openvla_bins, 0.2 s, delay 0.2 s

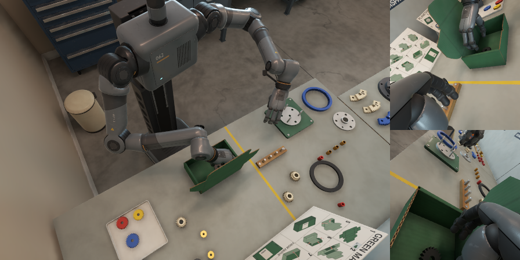R 121 151 1009, 1 56 83, 98 -18 11, 59, tips 17 8 123, 27 84 125, 6 83 125, -13 40 66. L 354 -82 1048, -1 49 87, 24 -85 48, 75, tips 17 -1 124, 28 -93 125, 6 -93 124, -17 -93 121. Base. Camera 1892, 2 -47 -88

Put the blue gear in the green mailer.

103 131 112 129 131 133 163 128 125 128 128 130 128 128 130 128 128 128 128 128 128 128 128 128 128 200 128 128 128 128 128 128 128 128 128 128 128 128 128 128 128
